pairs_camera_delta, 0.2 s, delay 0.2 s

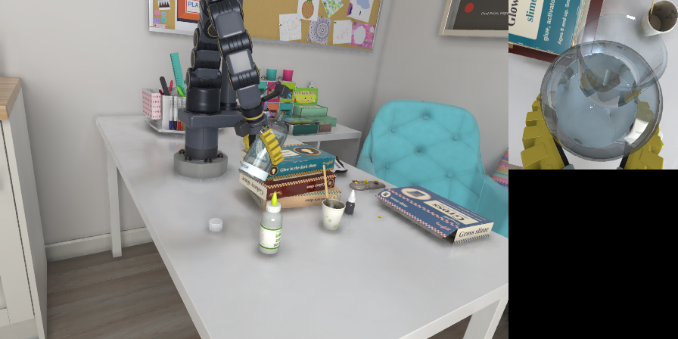R 20 -35 731, 23 78 58, 65 32 -69, 58. Camera 385, 9 -93 -35

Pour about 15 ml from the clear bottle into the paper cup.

position x=+53 y=+1 z=-18 rotation rx=-1.6 ry=-16.5 rz=+3.7 grip=-27
